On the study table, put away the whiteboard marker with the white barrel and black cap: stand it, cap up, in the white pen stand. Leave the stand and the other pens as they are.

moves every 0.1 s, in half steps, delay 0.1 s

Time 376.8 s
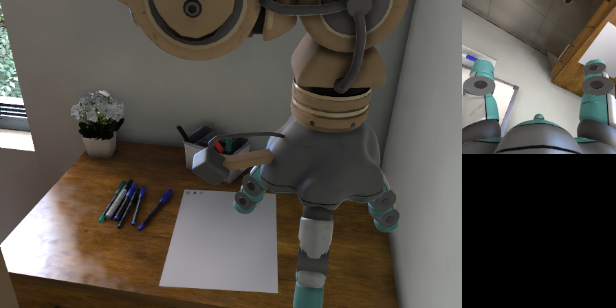C531 R522570336500600500519500598133t500420620i570540620m430540620e424474337

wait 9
R498500502
R492504510500498500500t500504500i497498500m503498500
R484510524500494500500t500507500i494496500m506496500
R470520544498488500500t500510500i491495500m509495500
R458530562498484502500t500511499i491495499m509495499
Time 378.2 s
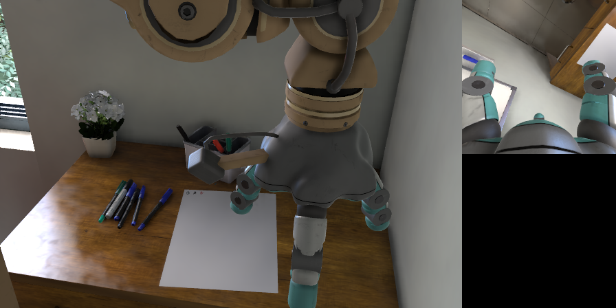C531 R520571338500600500517500599132t500423620i566538620m434538620e423474337

R449536576498482502500t500511499i491495499m509495499
R445538580500480502500t500508500
R443538582500478502500t500506501i493496501m507496501
R443538582498478502500t500501500i499500500m501500500
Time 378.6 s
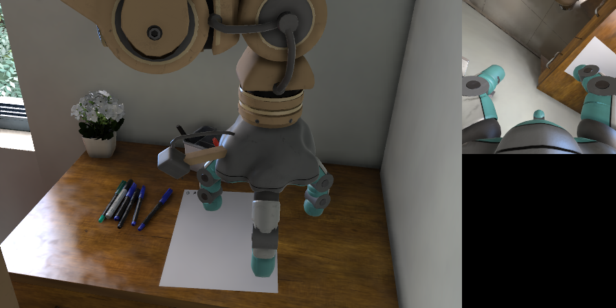C531 R510579353499600498504502600108t500436619i556532620m444532620e420472342

R445540584498480502500t500502500i498499500m502499500
R445540584500480502500t500505500i493496500m507496500
R443540582500480502500t500501500i499500500m501500500
R443538582498478504500t500503500i497498500m503498500
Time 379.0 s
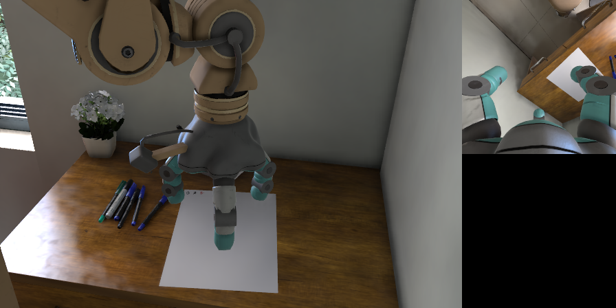C531 R498588371499600497488503599100t500439620i553530620m447530620e419473348

R445538582498478504500t500499500i502501500m498501500
R445540582500480502500
R443540582500480502500
R445538582500480502500
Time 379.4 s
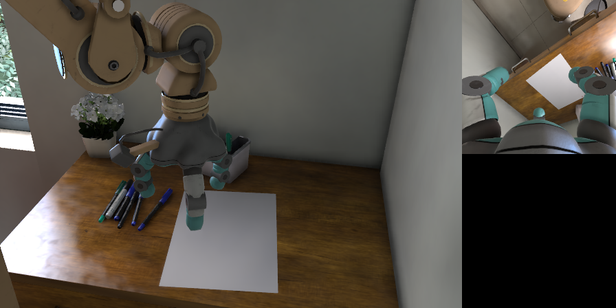C531 R486596389498600495473505596098t500440620i551530620m449530620e421475356

R445538584500478502500
R445538584500478502500
R443538582498480504500
R445540582498480504500
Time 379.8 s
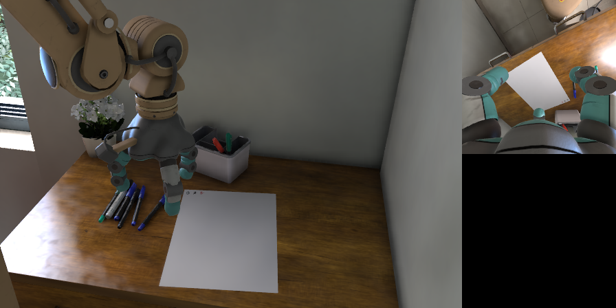C531 R474605407498600494458505591099t500440620i552530620m448530620e422479367

R445540582500480502500
R445538582500480502500
R443538582498478502500
R445540584498478502500
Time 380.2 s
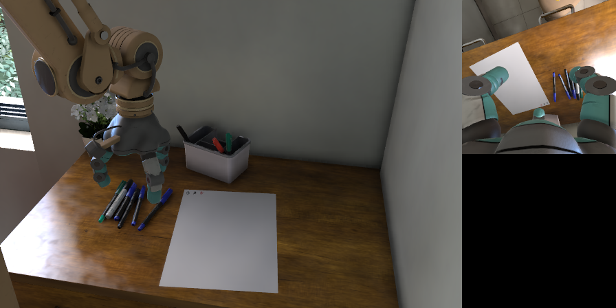C531 R462614424498600492445506583099t500440620i552530620m448530620e421485380

R445540582500480502500
R445540582500480502500
R445540582500480502500
R449544580500480504500
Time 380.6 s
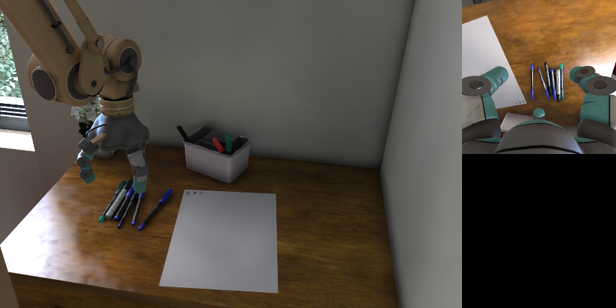C531 R450622442498599490432506573099t500440620i552530620m448530620e418493394

R462554568500486502500
R476560554500490502500
R490552536
R498538520500498500500
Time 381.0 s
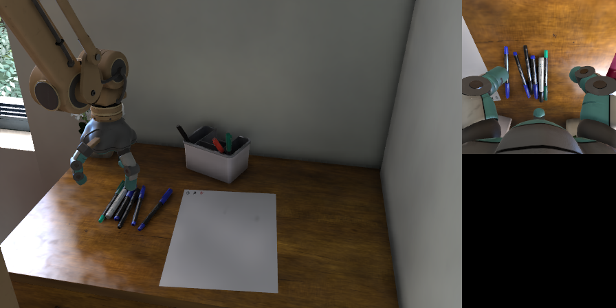C531 R442634457498599489424506565099t500440620i552530620m448530620e416505405

R500518506
R500504502
hold
hold
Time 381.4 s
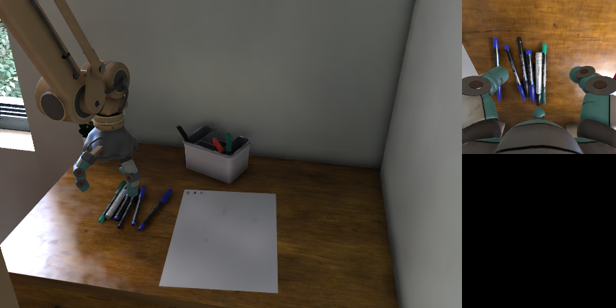C531 R442639460498599489424506564099t500440620i552530620m448530620e416510409

R502508500
R502516502
R502526504500502500500
R502532504
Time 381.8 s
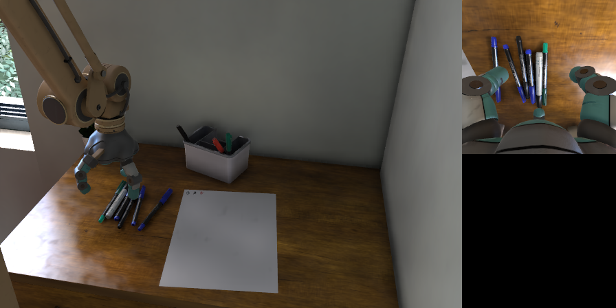C531 R442642460498599489424506565099t500440620i552530620m448530620e417512409

R500528502
R500520500
R502510506
R504506514
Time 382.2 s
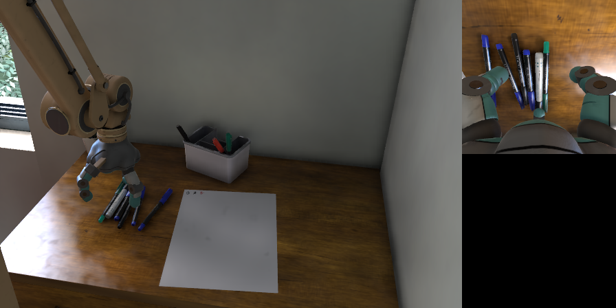C531 R442647461498599489424506565099t500440620i552530620m448530620e418516412

R506504526
R506504534
R506504538m496502500
R506504536m495503500
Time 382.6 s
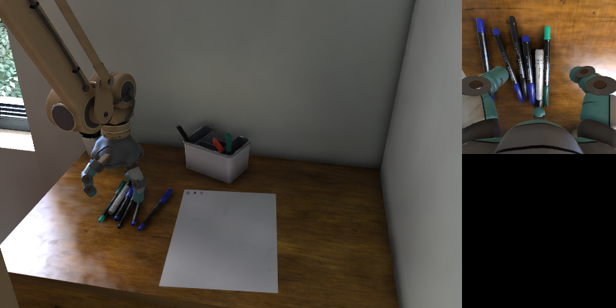C531 R443647466498599489424506565097t500440620i552530620m451528620e418518413

R506504530m494503500
R504502522m493504500
R502494512m493504500
R502486508500500500500t500501500i499500500m500500501
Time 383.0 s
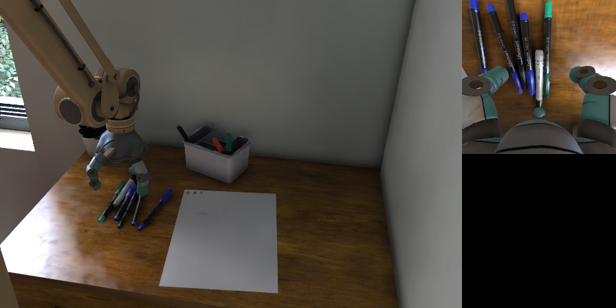C531 R444647472498599489424506565098t500440620i552530620m449529619e418521414

R502486514504500500500t500504500i496498500m508496500
R504490526506500500500t500508500i493496500m510494500
R506496534508500498500t500510500i491495500m510495500
R508502538510500498500t500511499i490494499m509495498
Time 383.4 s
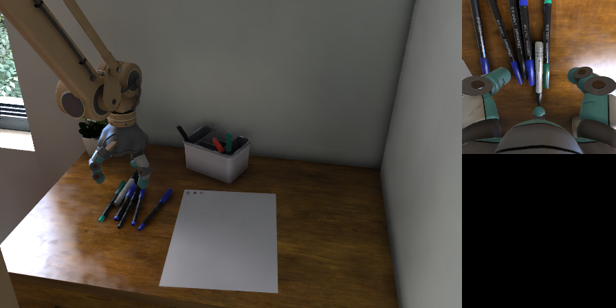C531 R445644476498600492424504565089t500445620i548528620m454527620e417520414

R508504538510500498500t500512496i490494496m510494495
R508506536508500498500t500512493i490494494m510494493
R506506534506500498500t500511492i490494492m510494492
R506506532t500511493i490494493m510494494
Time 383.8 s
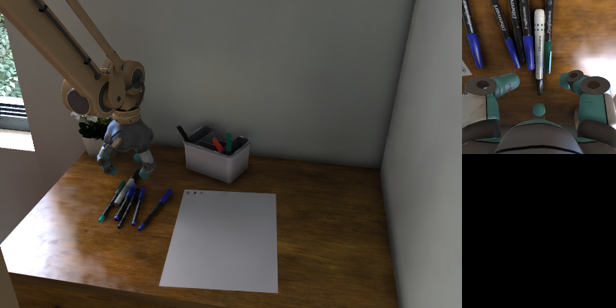C531 R447646484500600498424501565062t500459615i537521616m465520615e417523415

R506506526504500500500t500511496i490494495m510494496
R504506520m507496498
R502502510t500504497i495497496m505497496
Rt500502499i498499499m502499499
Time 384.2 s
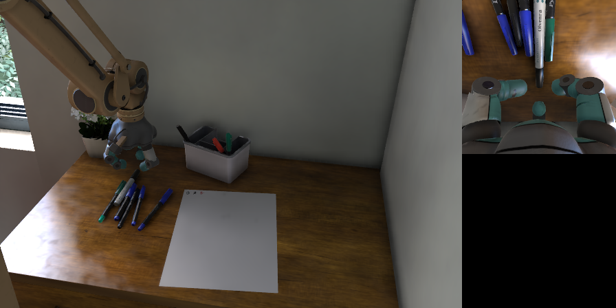C531 R448647489500600500424500565039t500470610i527516610m474515610e417527417

Rt500503500i496498500m502499500
Rt500503498i496498498m504498498
Rt500507496i491495494m509495494
R500500500t500501501i499499501m501500501
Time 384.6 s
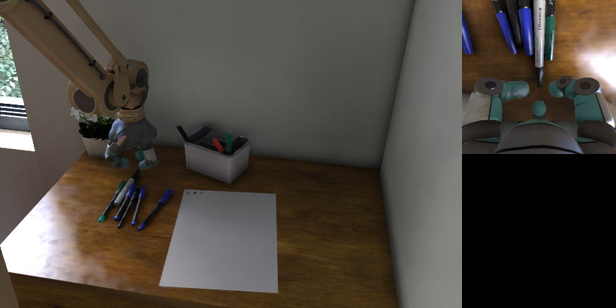C531 R448647489500600500424500565032t500473608i523513608m477513608e417528417

R500508498t500501500i498499500m501499500
R498518494t500498502i503502503m497502503
R498524494498500498500t500498501
R500528498m498501502
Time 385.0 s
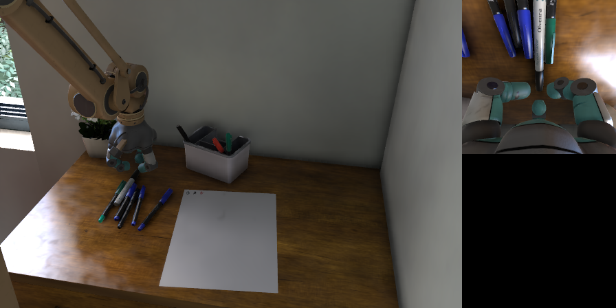C531 R448650489500600500424500565029t500475608i521512608m479512608e418529417

R500526500t500499501
R500520498
R500510498
hold
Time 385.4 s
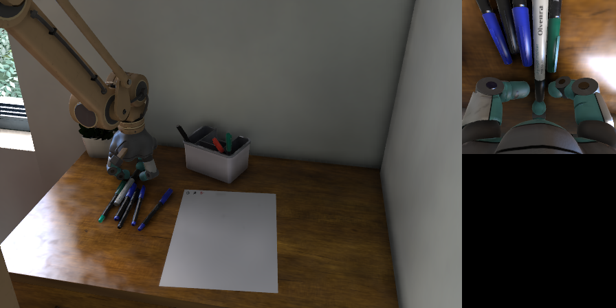C531 R448654488501600499424501565031t500474609i523513609m478513610e418533418

Rt500501501i499499500m501499500
Rt500504501i496498500m504498500
hold
Rt500504501i496498500m505497501
Rt500504501i495497502m506497503
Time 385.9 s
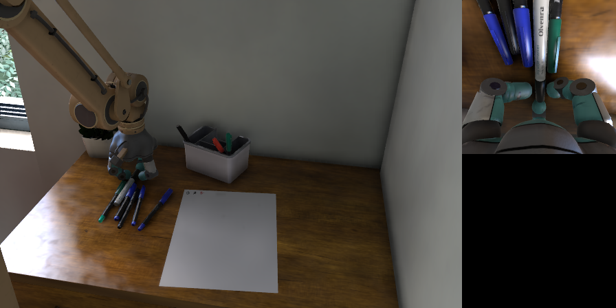C531 R448654488501600499424501565025t500478609i520512609m480511610e418533418

Rt500504500i495497503m506497502
R498504500t500504500i494497502m505497501
Rt500505500i495497500m504498500
Rt500502500i499500500m499500501
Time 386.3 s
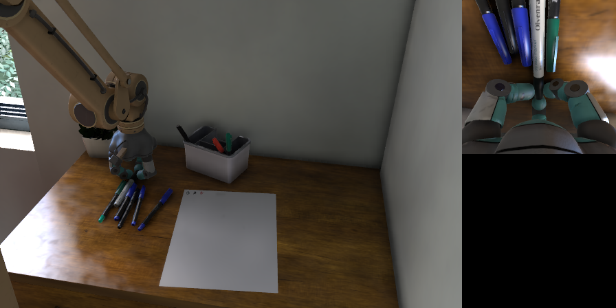C531 R447654488501600500424501565014t500482609i515509611m486508611e418533418

Rt500502497i497498496m503498497
Rt500504494i493496492m507496493
Rt500506493i490494490m510494490
Rt500506495i491495492m508495492
